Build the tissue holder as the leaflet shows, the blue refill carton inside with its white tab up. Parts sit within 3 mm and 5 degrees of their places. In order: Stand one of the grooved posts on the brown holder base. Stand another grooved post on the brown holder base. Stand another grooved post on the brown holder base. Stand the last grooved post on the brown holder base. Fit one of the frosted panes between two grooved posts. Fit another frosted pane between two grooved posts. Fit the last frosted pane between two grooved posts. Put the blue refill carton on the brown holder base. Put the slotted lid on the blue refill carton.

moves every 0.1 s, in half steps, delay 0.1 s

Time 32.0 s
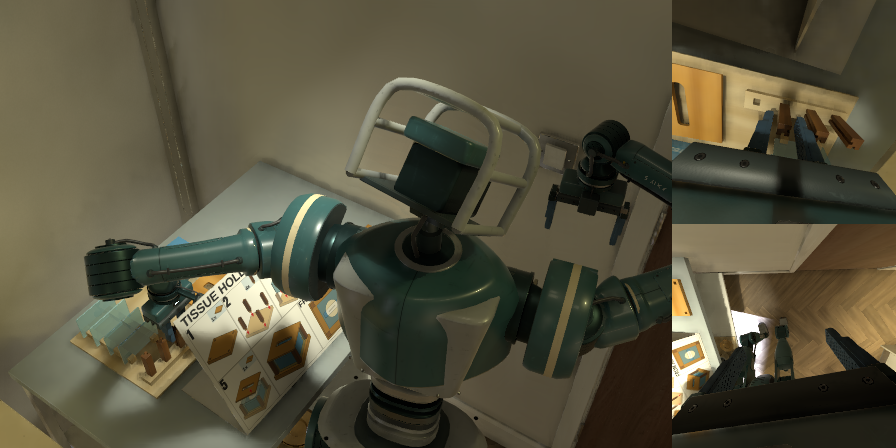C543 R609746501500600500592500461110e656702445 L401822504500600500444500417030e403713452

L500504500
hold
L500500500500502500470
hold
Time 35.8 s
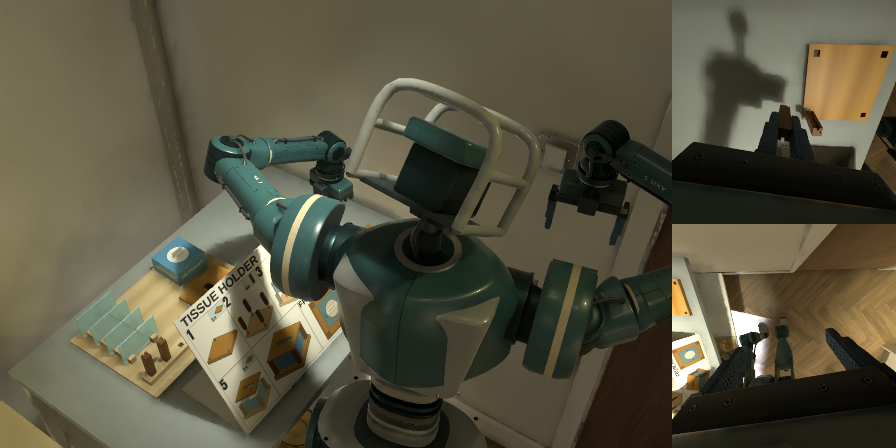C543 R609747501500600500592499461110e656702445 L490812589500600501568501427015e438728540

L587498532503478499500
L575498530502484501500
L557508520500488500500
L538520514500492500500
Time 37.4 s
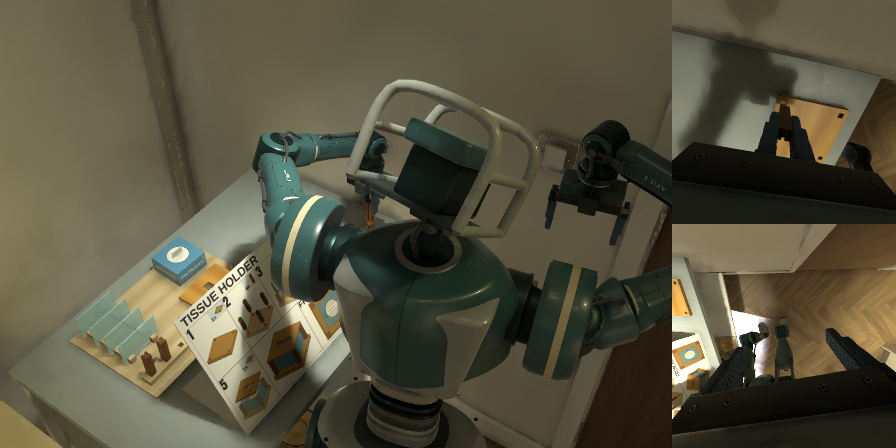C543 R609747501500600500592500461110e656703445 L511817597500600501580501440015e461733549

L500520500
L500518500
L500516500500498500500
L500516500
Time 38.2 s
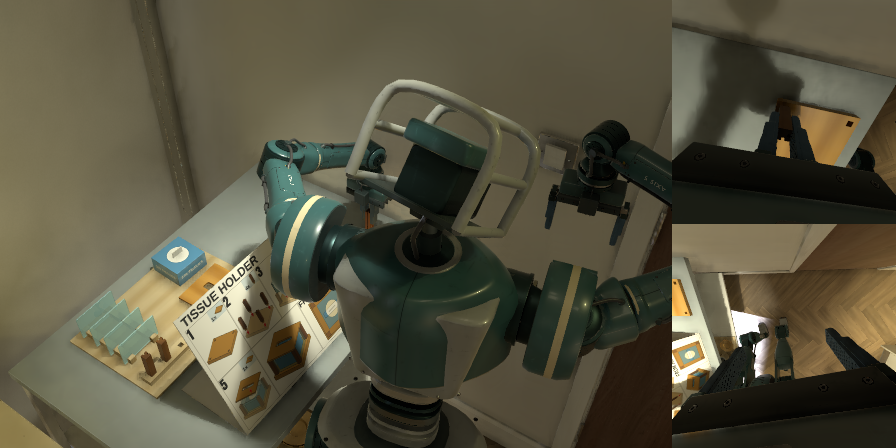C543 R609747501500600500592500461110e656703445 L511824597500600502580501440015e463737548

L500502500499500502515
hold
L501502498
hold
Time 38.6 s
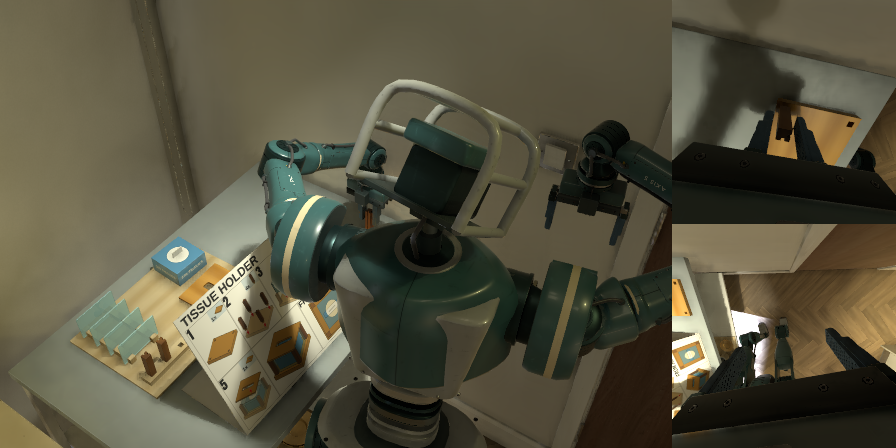C543 R609747501500600500592500461110e656703445 L511824597500600501580501440030e464737548

L500490500
L499474502
L499458502e489470503
L497444501
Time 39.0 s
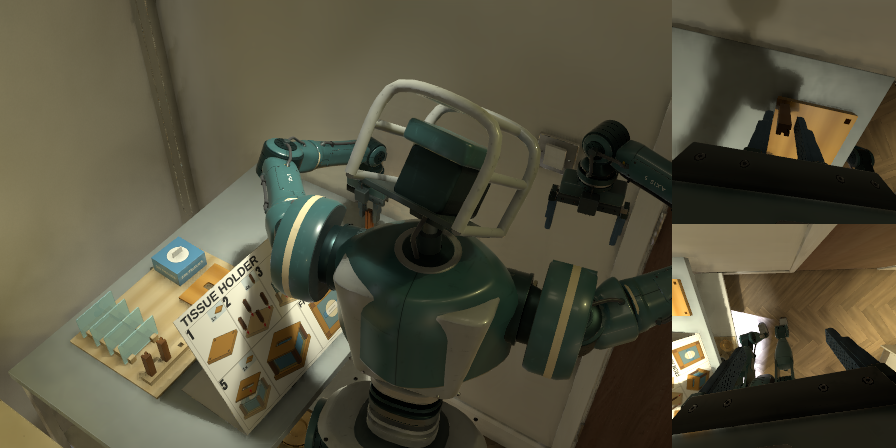C543 R609747501500600500592500461110e656703445 L511821597500600501580501440030e463736548

L486448497
L464466491
L437482486
L413492479
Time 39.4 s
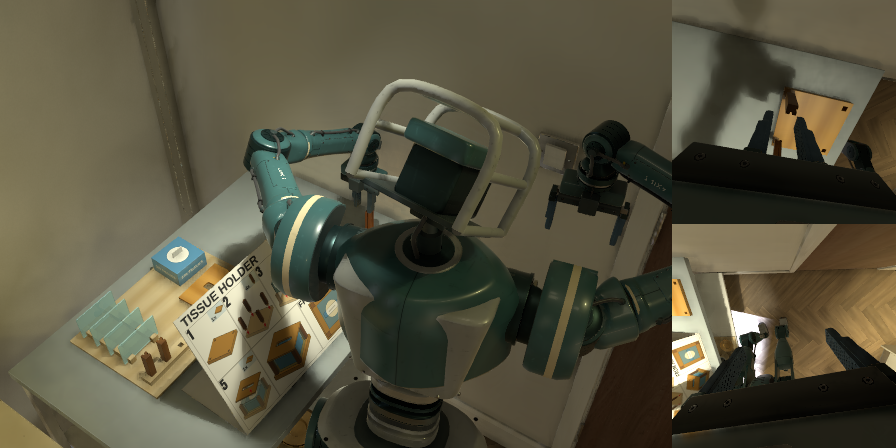C543 R609747501500600500592500461110e656703445 L506812596500600501580501440030e457730548

L399496476
L394496476
L395496474e421484457
L395496474
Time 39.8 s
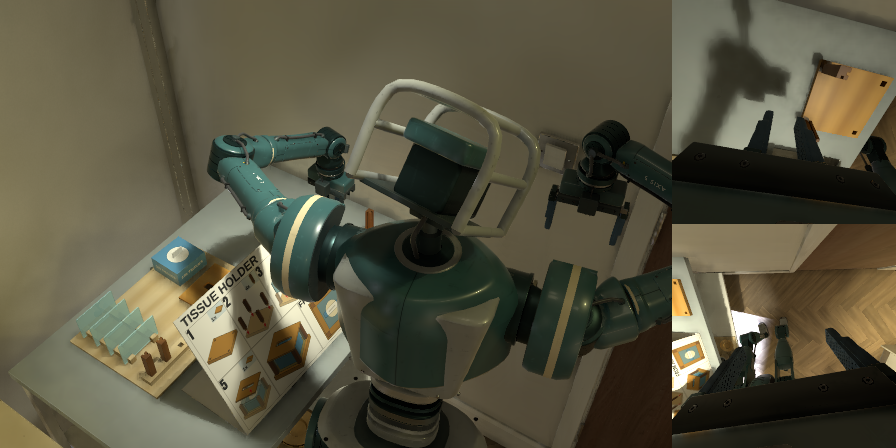C543 R609747501500600500592500461110e656703445 L485811591500600501580501440030e439728541

L393498475
L391498474
L395496472500498500500
L397496468
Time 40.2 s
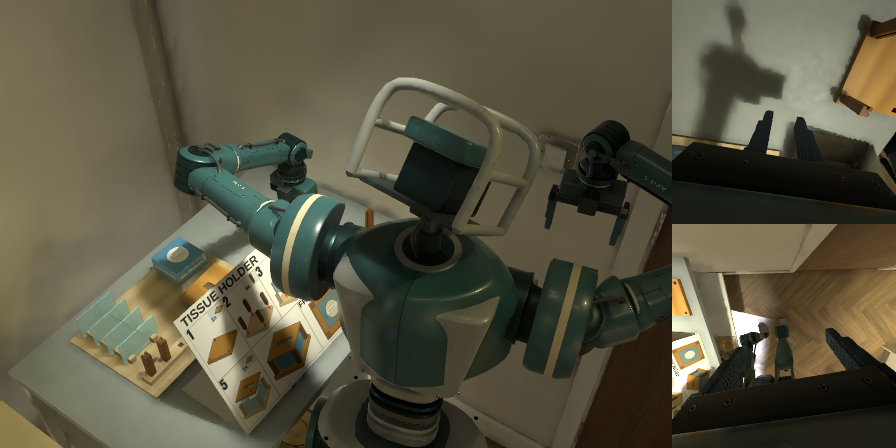C543 R609747501500600500592500461110e656702445 L462810585500600501580501440030e424725530

L398496462
L400496454
L406496446499498502500
L410496439
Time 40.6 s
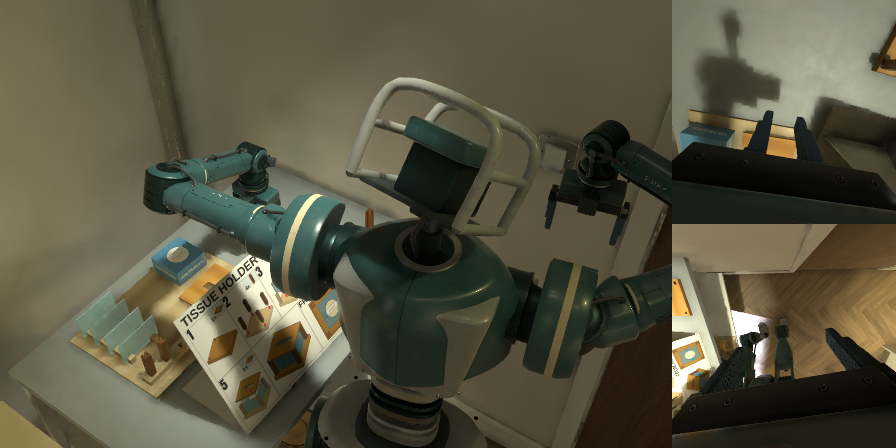C543 R609747501500600500592500461110e656702445 L441809576500600501581501441030e412724515

L417496431
L422496423e465492410
L430496416e468494405
L437496411498498499500e474494403
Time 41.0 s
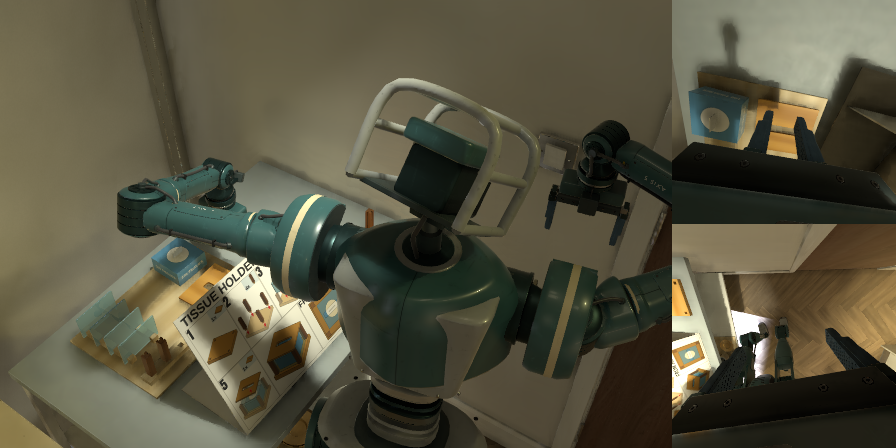C543 R609747501500600500592500460110e656702445 L424809560499600501581501442030e404722498

L445496406e482492401
L451498402e490488398
L457498401e498484405
L458496399e504478402
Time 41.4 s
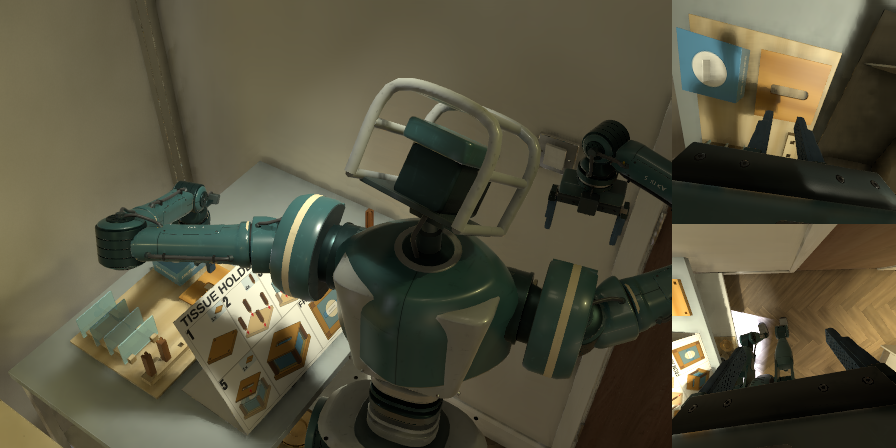C543 R609747501500600500592500461110e656702445 L413808540500600501582501442030e400720476

L459494400499498502500e511478406
L459496397e518476405
L459496400e524480406
L459498400e527464421
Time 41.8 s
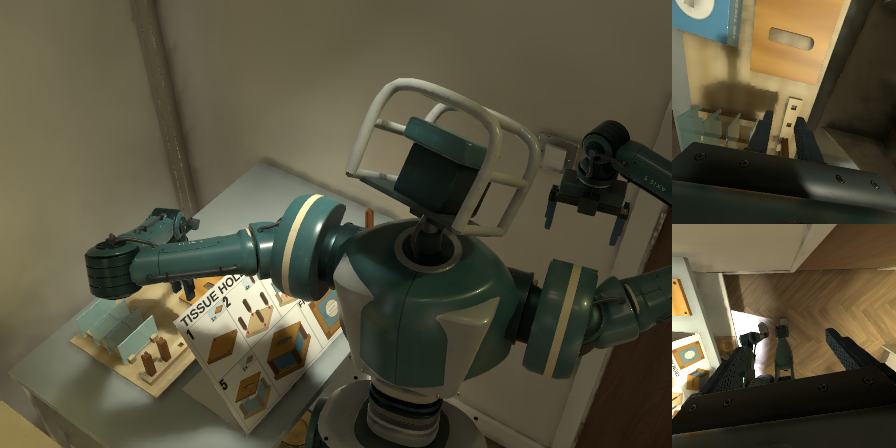C543 R609747501500600500592500460110e656702445 L404807518499600501582501443030e402715455

L463498406e526442448
L468498418e522432476
L476506436e516446493
L481520455e505466512
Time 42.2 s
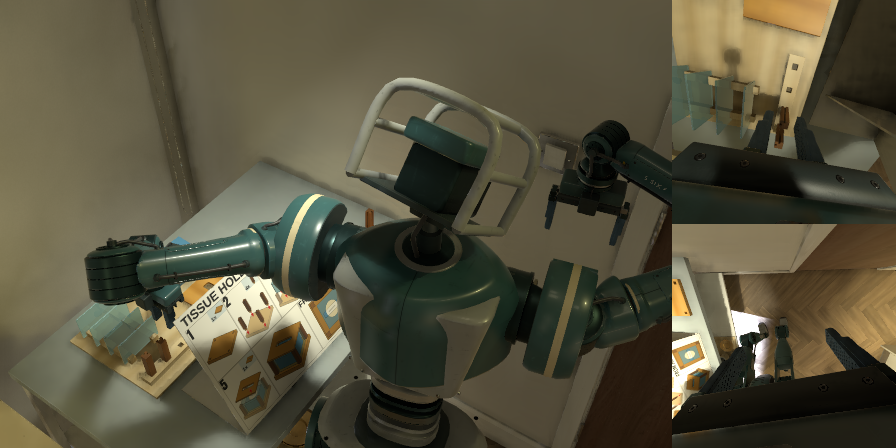C543 R609747501500600500592500461110e656702445 L397807500499600500582501443030e408705443

L488528475e497484519
L494526490e493494526
L498516499e494496519
hold
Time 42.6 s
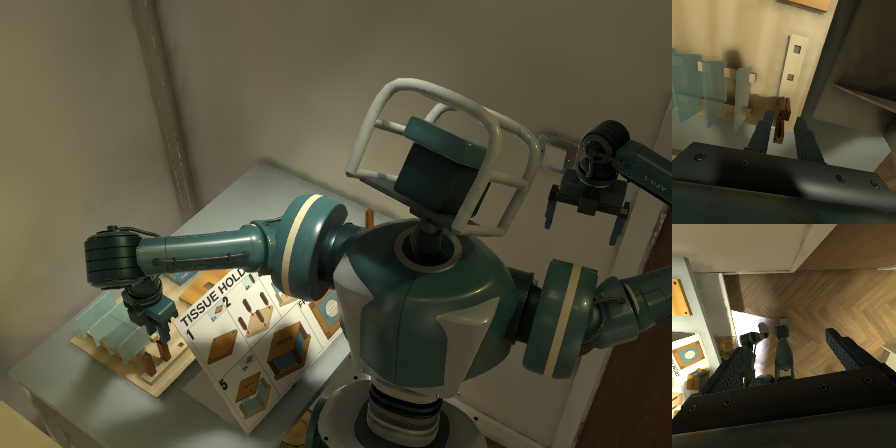C543 R609747501500600500592500460110e656702445 L395812495499600500582501443030e408700446

hold
L500500500
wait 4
L500516500500498500500e494498519
L501530498e488500539
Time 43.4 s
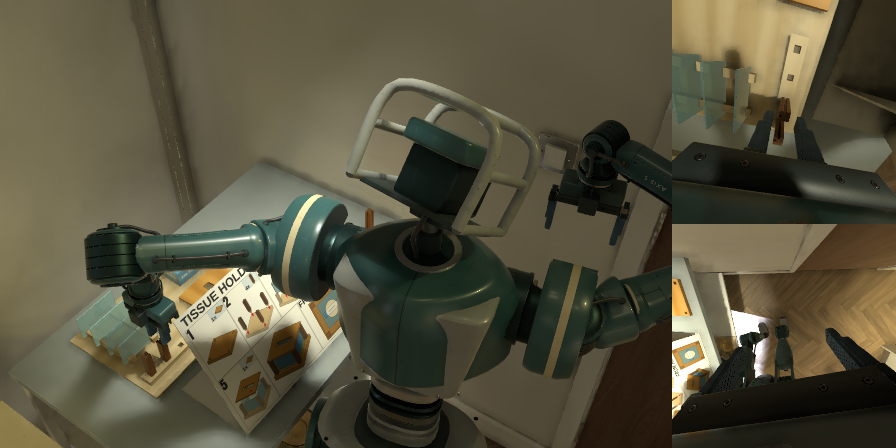C543 R609747501500600500592500461110e656702445 L395812495499600500582501443030e407700448

L501542498498498499500e485510540
L500542500
L500534500
L500522500
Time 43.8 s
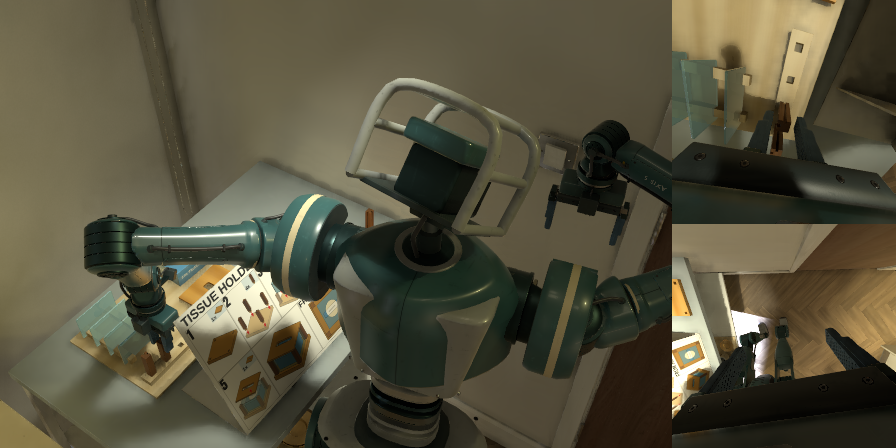C543 R609747501500600500592500461110e656702445 L395820495500600500583500444030e405702455

L500512500
L500504500
hold
L501498498500500500470
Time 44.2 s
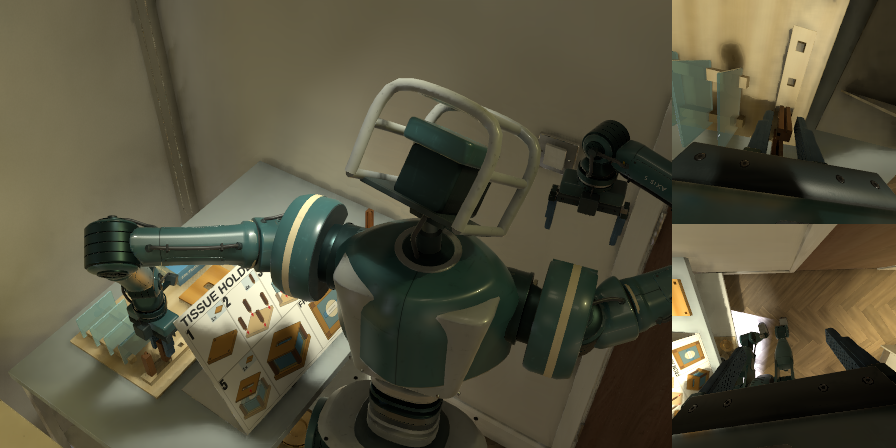C543 R609747501500600500592500461110e656702445 L395823495500600500583500444030e404704457

hold
L500500500
hold
hold
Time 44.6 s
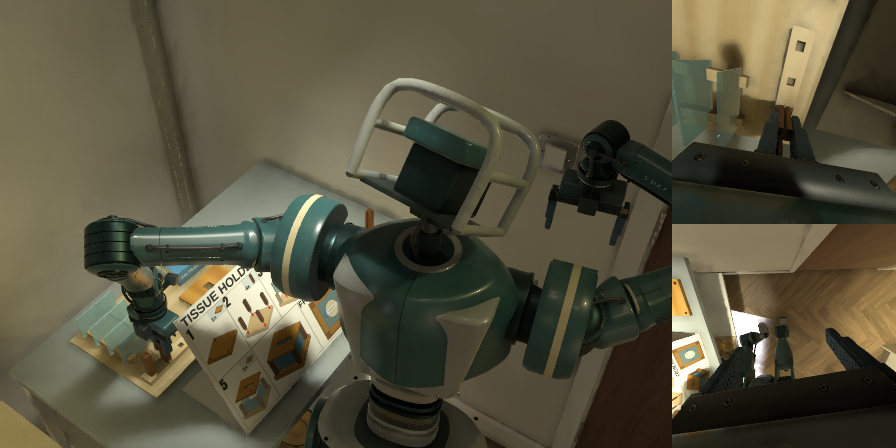C543 R609747501500600500592500461110e656702445 L395823495500600500583500444016e404704456

hold
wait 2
L500484500
L499466502
L504446509
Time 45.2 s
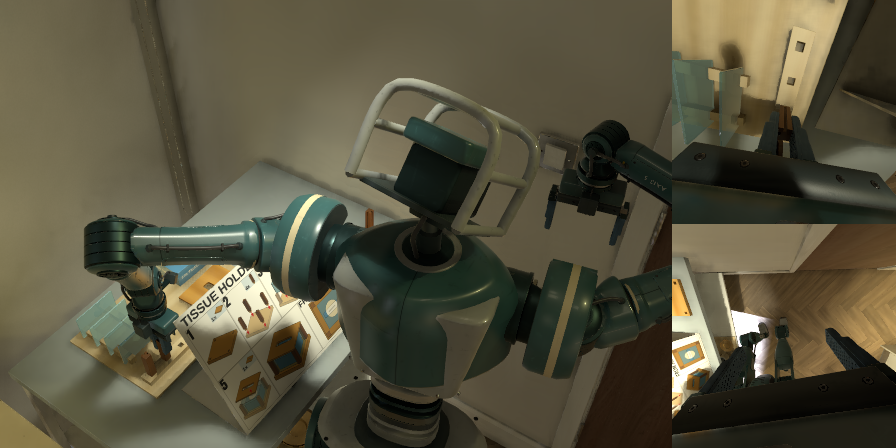C543 R609747501500600500592500461110e656702445 L395821495500600499583500444015e404703456

L510438524
L522448551
L533466577e493498530
L540480593e486512547
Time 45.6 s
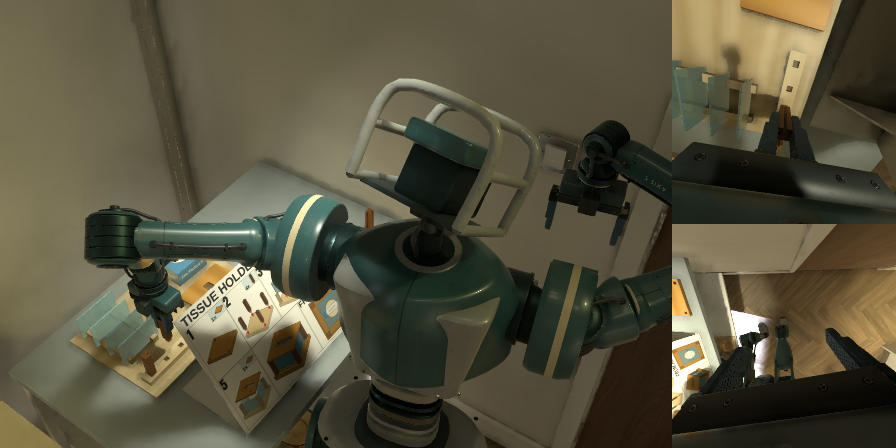C543 R609747501500600500592500461110e656702445 L398809502499600500583500444015e406697454

L541482600e483518555
L542482598e485522560
L542482601e487526561
L542482601
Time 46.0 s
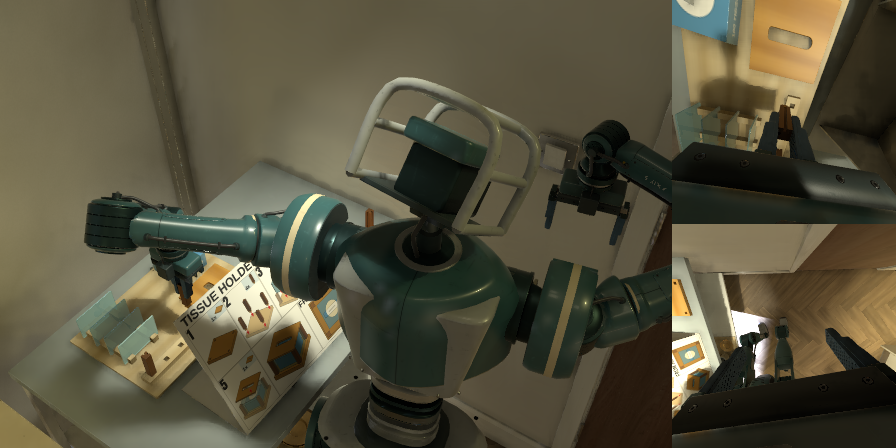C543 R609747501500600500592500461110e656702445 L406805523499600499583500444015e403700465

L542480601501502498500
L541482600
L543482599
L550480596502500501500
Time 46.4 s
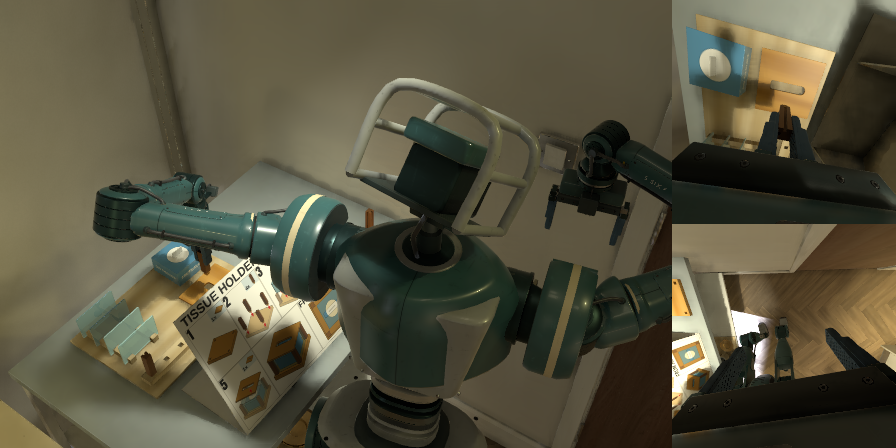C543 R609747501500600500592500461110e656702445 L415801545500600500582500443015e401707480

L557478591
L568478583502502501500
L576478574
L588476560
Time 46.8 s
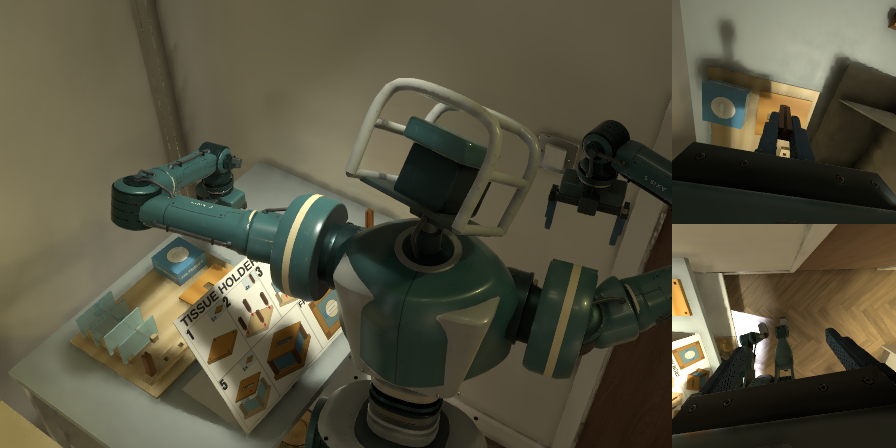C543 R609747501500600500592500461110e656702445 L428797563500600500582500443015e403715495

L595476543
L603476525
L608476512
L608478495500502500500
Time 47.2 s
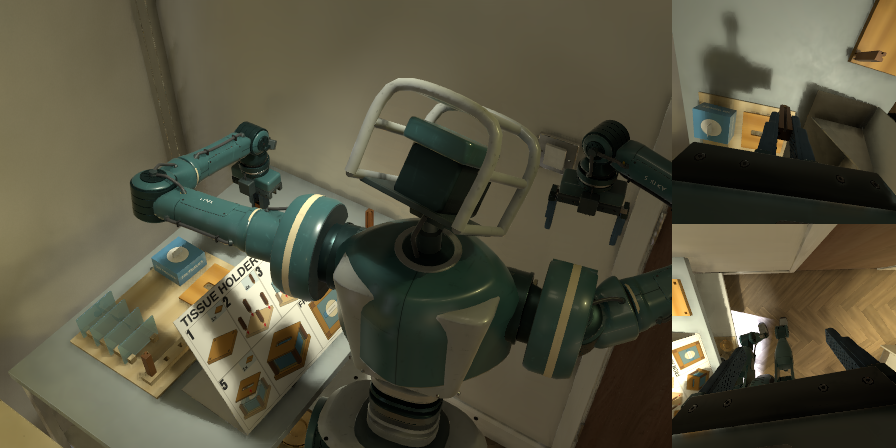C543 R609747501500600500592500461110e656702445 L448791572499600501582501443015e408722508

L607480484
L605480476e529514543
L604482473e534512546
L604480473501502498500
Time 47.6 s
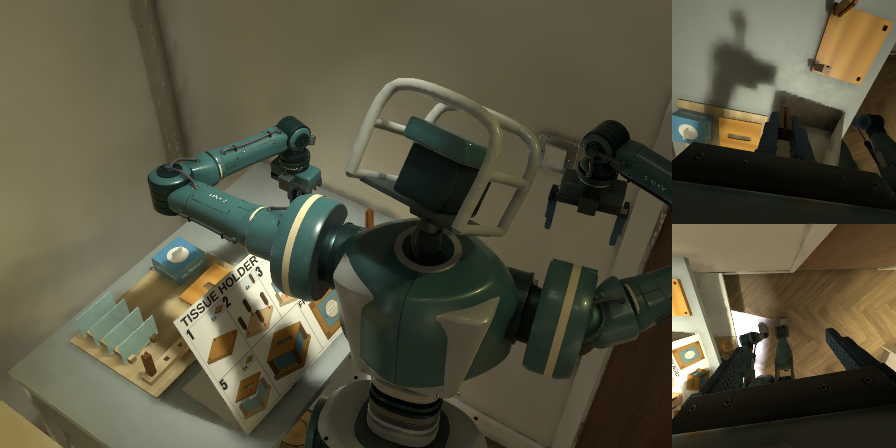C543 R609747501500600500592499461110e656702445 L471787568499600501582501442015e414727518

L607482472
L605480471
L606482469
L605486471
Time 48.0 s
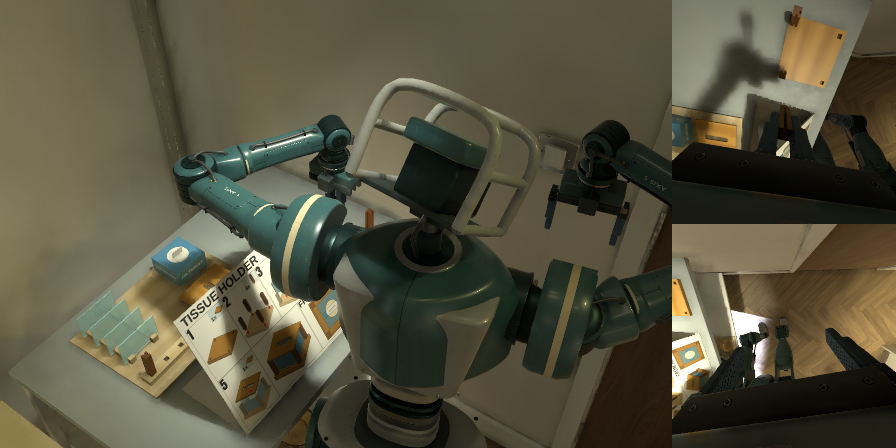C543 R609747501500600500592499461110e656702445 L493783563500600501581501442015e424730529

L600494473
L585516478
L567544482
L541576488498502499500e533528511
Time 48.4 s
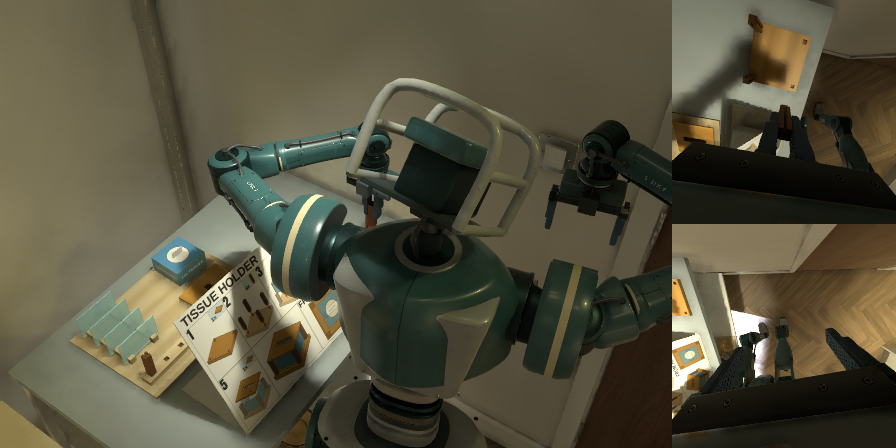C543 R609747501500600500592500461110e656702445 L513784558500600501581501442015e439735540

L520596493
L505600498
L501592498
L500576500
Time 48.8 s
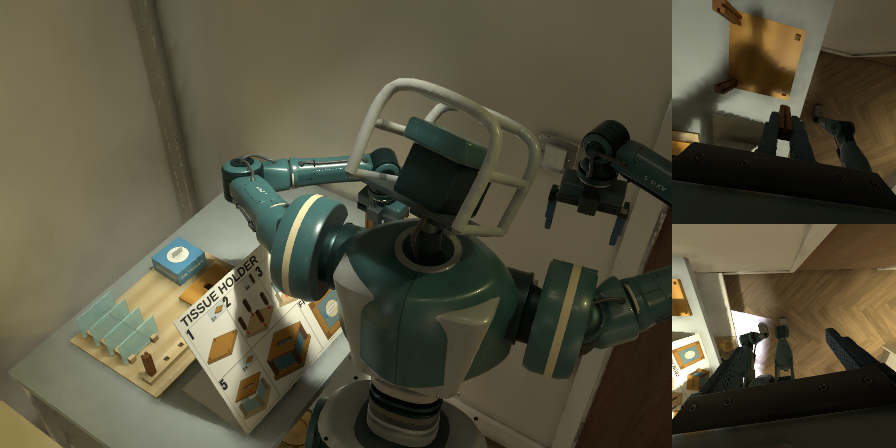C543 R609747501500600500592500461110e656702445 L517803557500600500581501441015e444742541

L500560500
L500542500
L498528499
L500512500
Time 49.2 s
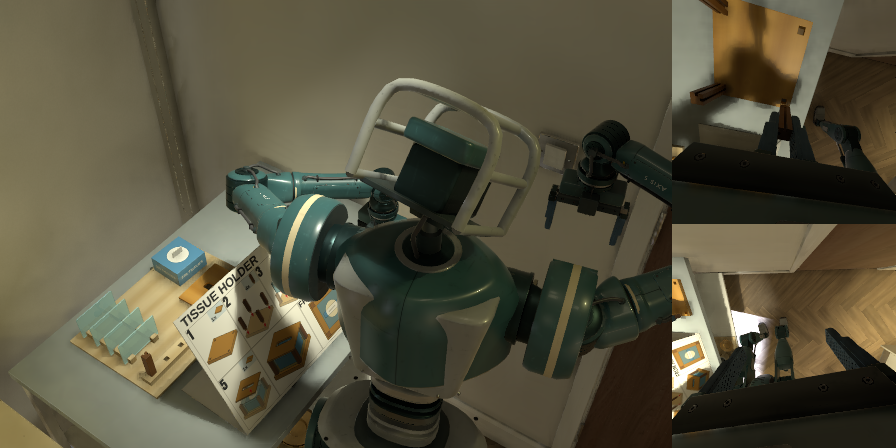C543 R609747501500600500592500461110e656702445 L517815557500600501581501441015e445747539

hold
hold
hold
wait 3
Le502486505
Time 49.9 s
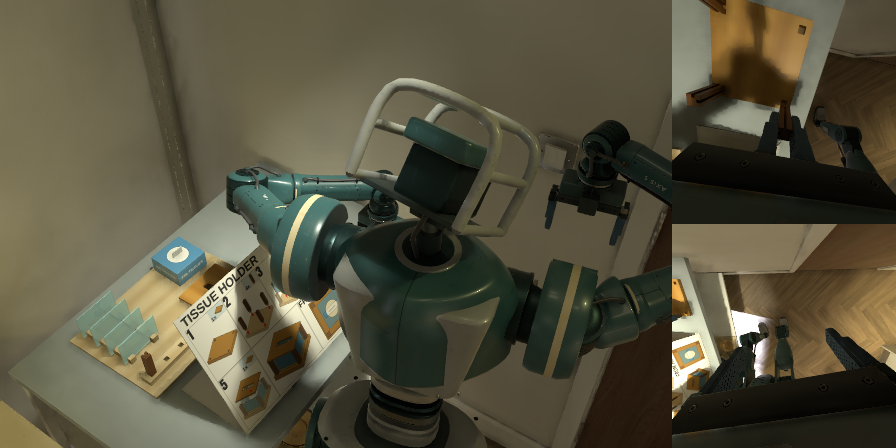C543 R609747501500600500592500461110e656702445 L517816557500600501581501441015e445748539

Le502468513
Le503460515
Le506462515
Le508464514
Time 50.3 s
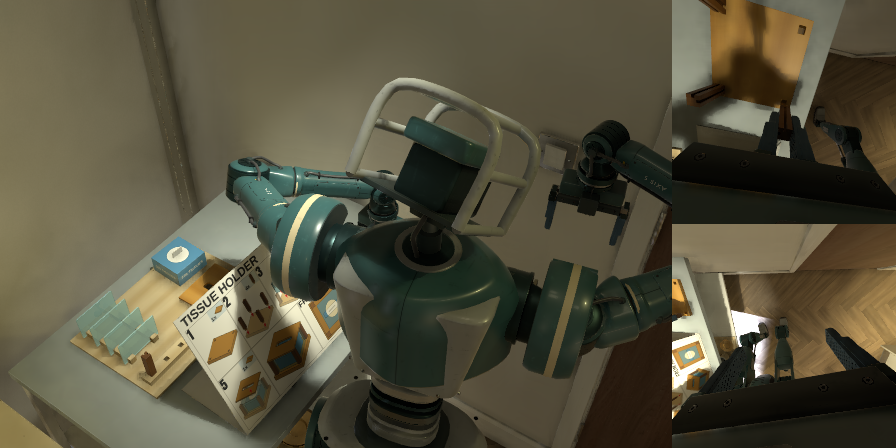C543 R609747501500600500592500461110e656702445 L517816557500600501581501441015e446743541

Le510460515
L500500500e511464513
Le503478506
hold
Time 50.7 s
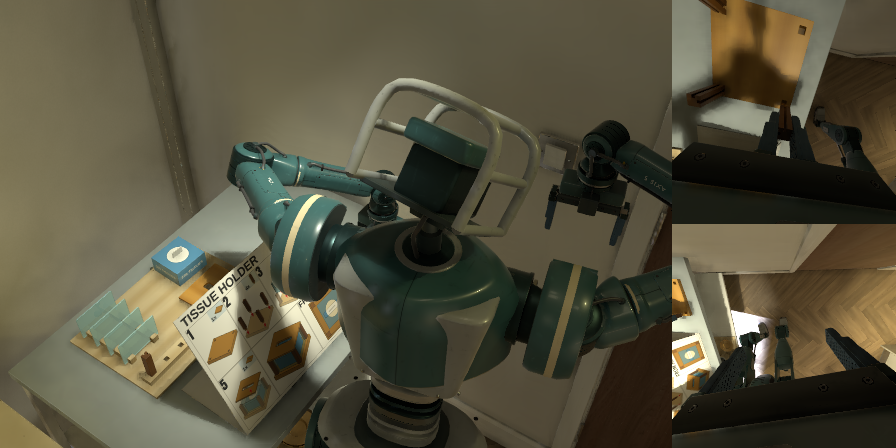C543 R609747501500600500592500460110e656702445 L517816557500600501581501441015e448735544

hold
L499512502
L499524502
L500526500
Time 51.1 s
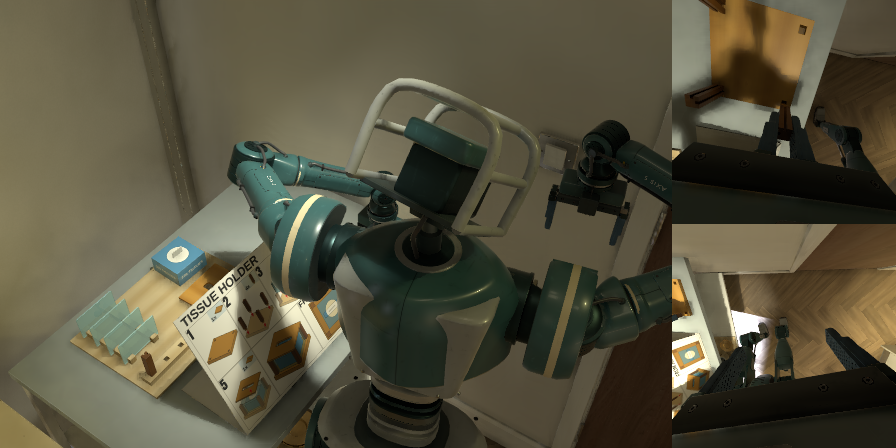C543 R609747501500600500592500461110e656702445 L517818557500600501581501441015e448735544

L501520498
L501518498
L500518500
L500518500
